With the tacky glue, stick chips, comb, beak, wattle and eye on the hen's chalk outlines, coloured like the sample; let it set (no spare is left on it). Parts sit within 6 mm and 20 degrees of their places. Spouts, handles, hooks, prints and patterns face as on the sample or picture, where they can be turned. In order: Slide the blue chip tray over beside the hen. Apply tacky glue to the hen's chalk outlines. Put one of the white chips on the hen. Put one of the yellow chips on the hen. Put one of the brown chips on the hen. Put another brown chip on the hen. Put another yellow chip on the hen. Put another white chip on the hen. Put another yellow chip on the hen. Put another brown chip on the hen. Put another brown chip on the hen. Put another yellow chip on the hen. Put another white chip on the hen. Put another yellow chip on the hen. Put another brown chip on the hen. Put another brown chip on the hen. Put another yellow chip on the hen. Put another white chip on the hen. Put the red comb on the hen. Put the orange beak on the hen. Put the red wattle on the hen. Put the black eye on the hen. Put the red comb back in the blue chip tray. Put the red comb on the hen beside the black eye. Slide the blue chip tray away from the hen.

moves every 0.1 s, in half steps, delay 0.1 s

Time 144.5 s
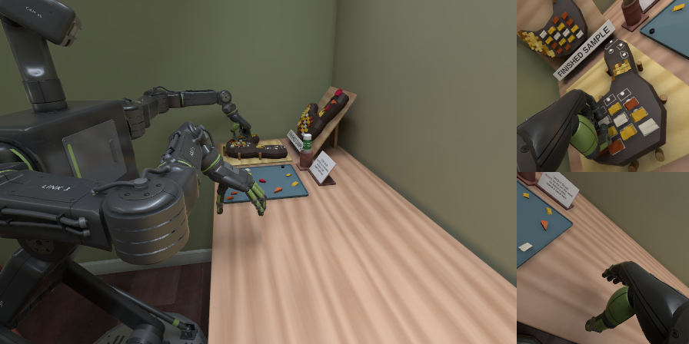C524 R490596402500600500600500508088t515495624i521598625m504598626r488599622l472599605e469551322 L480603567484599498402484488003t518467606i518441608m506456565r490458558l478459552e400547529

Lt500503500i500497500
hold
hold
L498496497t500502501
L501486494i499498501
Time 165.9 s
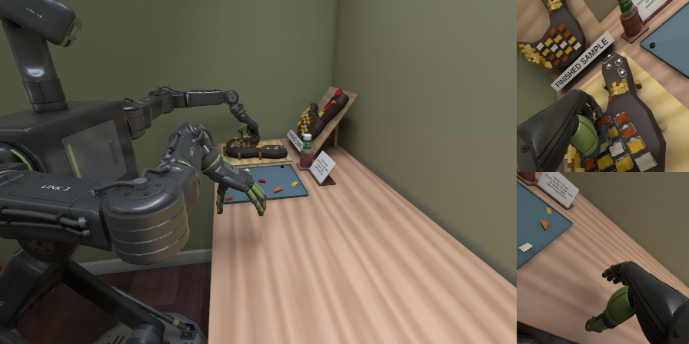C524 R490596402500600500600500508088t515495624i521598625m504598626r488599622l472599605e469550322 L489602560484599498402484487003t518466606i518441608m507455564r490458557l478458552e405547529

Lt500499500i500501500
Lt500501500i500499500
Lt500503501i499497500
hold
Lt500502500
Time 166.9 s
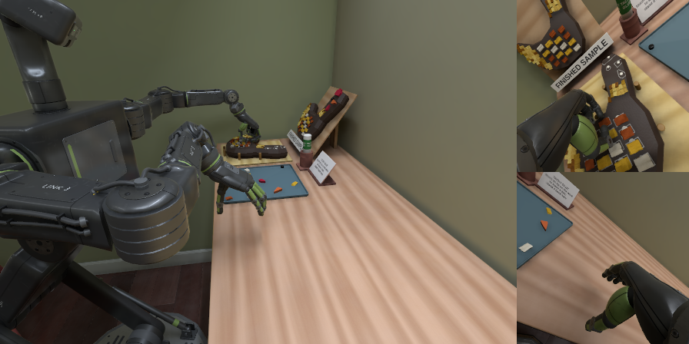C524 R490596402500600500600500508088t515495624i521598625m504598626r488599622l472599605e469550322 L489600559485599498402484487010t518470606i518437608m507455564r490458557l478458552e405547529

L502490410499500498500m500501507r500501506l500500503
L501496391m499500506r500500504l501501504
L502498383500500497500m499500504r500500504l501501504e483500500
L502502383500498497500r500500502e490504500
L502504383m500500502r500500502
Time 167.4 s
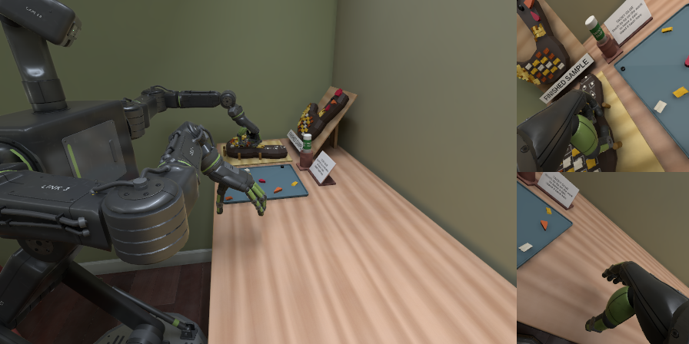C524 R490596402500600500600500508088t515495624i521598625m504598626r488599622l472599605e469550322 L490599529486599499402486486010t518470606i518436608m506456573r490459564l478461558e398546529

L502508383499500498500
L502508390498500497500r500501501
L501508398r500501501
L501506416499500498500
L502504434
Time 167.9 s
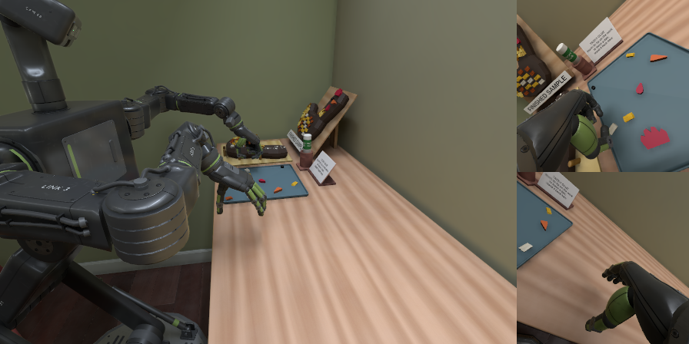C524 R490596402500600500600500508088t515495624i521598625m504598626r488599622l472599605e469550322 L491602501488599499402487486009t518470606i518436608m506457574r490460566l478461559e404546529

L500502458
L499500474
L498498487
hold
hold
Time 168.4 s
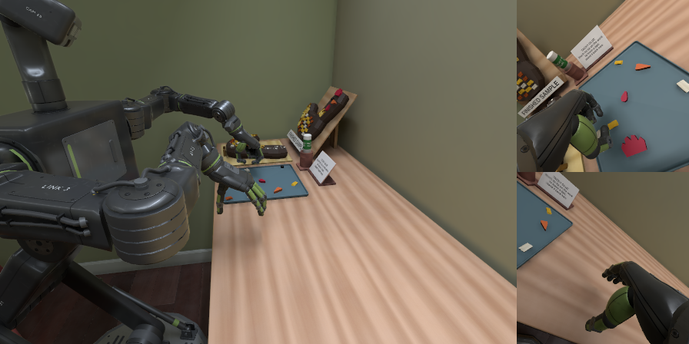C524 R490596402500600500600500508088t515495624i521598625m504598626r488599622l472599605e469550322 L492603495487599498402487486009t518470606i518436608m506457574r490460566l478461559e407546529

L497514500502502499500
L497532500500504497500
L494544499499504498500
L496548501500504500500
L497538500500504500500
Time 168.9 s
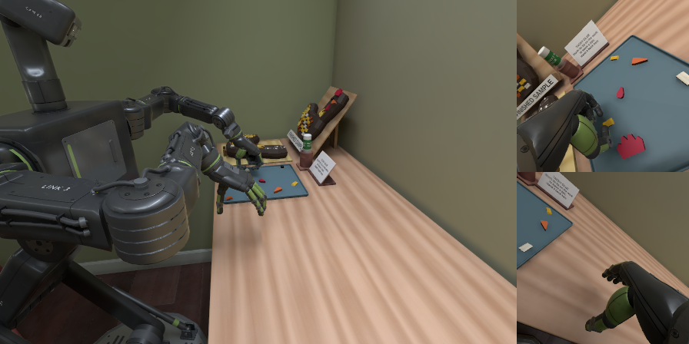C524 R490596402500600500600500508088t515495624i521598625m504598626r488599622l472599605e469550322 L491612495488599499401488489009t518470606i518436608m506457574r490460566l478461559e408546529

L497526500
L496514498
L499506498t499495500i500505500
hold
Lt500496500i501505500
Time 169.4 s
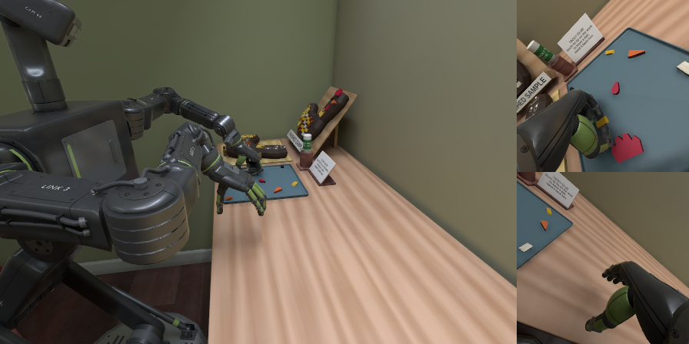C524 R490596402500600500600500508088t515495624i521598625m504598626r488599622l472599605e469550322 L492616495489599499401489490005t517467606i518439608m506457574r490460566l478461559e408546529

Lt500498500i500505500
Lt500503500i500501500
Lt500500499i500502499m500500498r500500499l500500499
L494500499t501498498i501502498m500500497r500500497l501500497
L497486502i501503499m500500497
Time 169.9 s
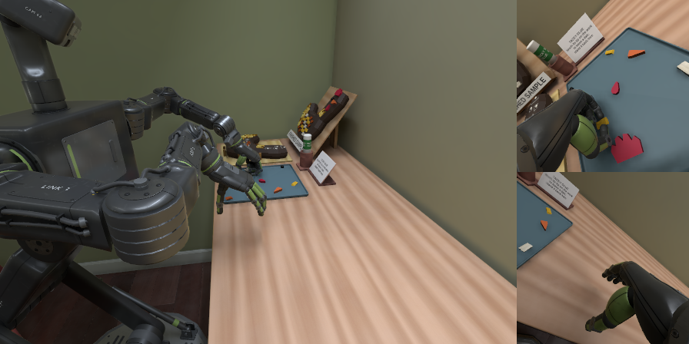C524 R490596402500600500600500508088t515495624i521598625m504598626r488599622l472599605e469550322 L491616495489599499401488490004t518467606i518441607m506456573r490460565l478461558e408546529

L497468510t500497499m500500497r500500497
L496452540i500504499m500500497r500500497l501499498e471500501
L494444571501498502500m500500497l500499498e456498500
L492440592t500497499i500505498m500500497r500500497l500500498e459496498
L491440605500498503500m500500497r500499497l500500498e466498497
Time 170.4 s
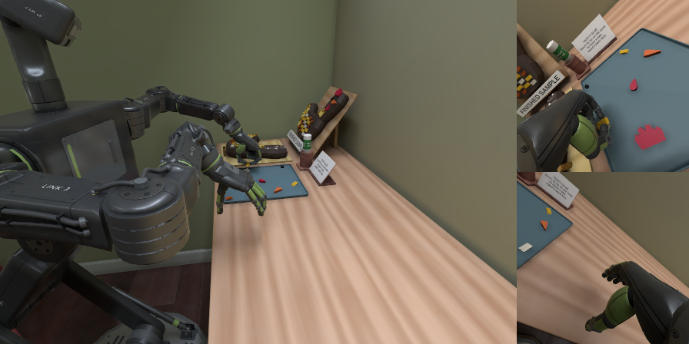C524 R490596402500600500600500508088t515495624i521598625m504598626r488599622l472599605e469550322 L490606506488599499401488489003t518467606i518441608m506456568r490460561l479460555e402546529

L490456616e473498497
L490474623i501504498m500499498l500499499e484502499
L491490625501500502500e497504500
L490496623502498503500t500496498m500499499r500499499l500499499e511506502
L489498619
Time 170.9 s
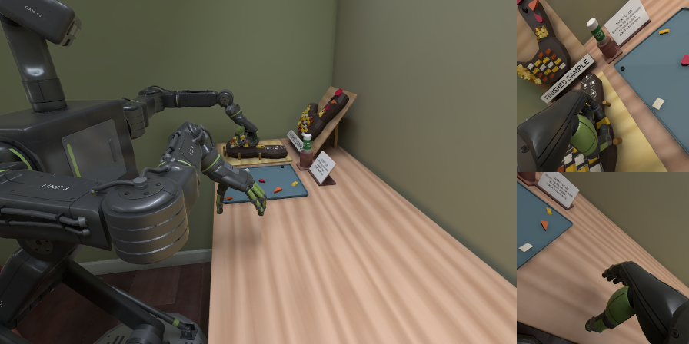C524 R490596402500600500600500508088t515495624i521598625m504598626r488599622l472599605e469550322 L487598543486599498402486488004t518467607i519442608m506455565r490459558l478459553e397546529

L490496613501500502500
L490498596501500502500
L494498573
L495500548
L495502528
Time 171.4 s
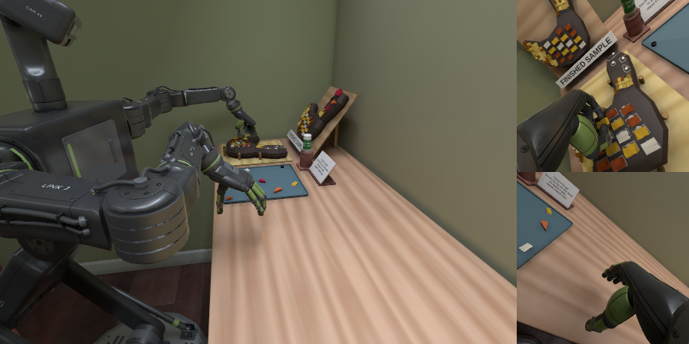C524 R490596402500600500600500508088t515495624i521598625m504598626r488599622l472599605e469550322 L486598566485599498402485488004t518467607i519442608m506455565r490458557l478459552e404546529

L497502512501498502500
hold
hold
hold
L499508496
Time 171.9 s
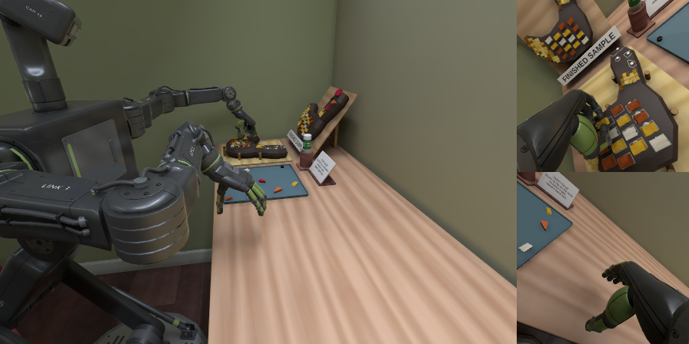C524 R490596402500600500600500508088t515495624i521598625m504598626r488599622l472599605e469550322 L485599568485599498402484487004t518467607i519442608m506455565r490458557l478459552e406547529

L501520492502502499500
L503518493
L499508496500500500500t500497499i500503499
L498502497t500499500i500501500
Lt500501500i500499500
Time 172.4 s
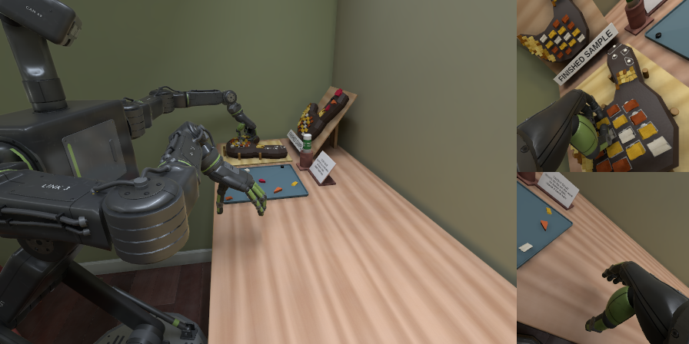C524 R490596402500600500600500508088t515495624i521598625m504598626r488599622l472599605e469550322 L486603567485599498402485487004t518467607i518442608m506455565r490458557l478459552e406547529

Lt500503500i500497500
L499498498
Lt500501500
L499496498
L498484494
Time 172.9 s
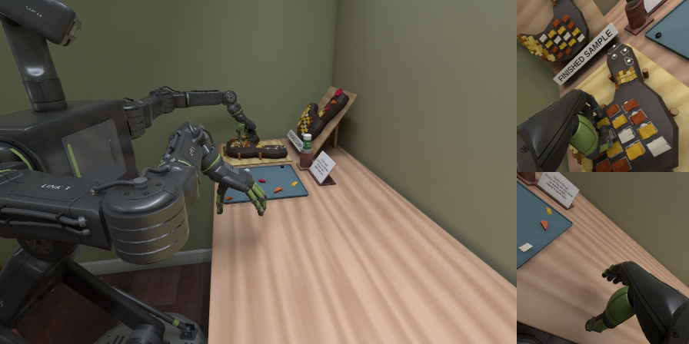C524 R490596402500600500600500508088t515495624i521598625m504598626r488599622l472599605e469550322 L486603567485599498402485487007t518469607i518439608m506455565r490458557l478459552e406547529

L500472486500498500500t500502500i500497500
L500474458500494497500t500502500m500501504r500501503l500500502
L501484426503488493500t500501500i499497500m500500506r500503503l501503503
L503492397503482490500m500500506r500501506l501502505
L503496377500480490500m500500505e455494495
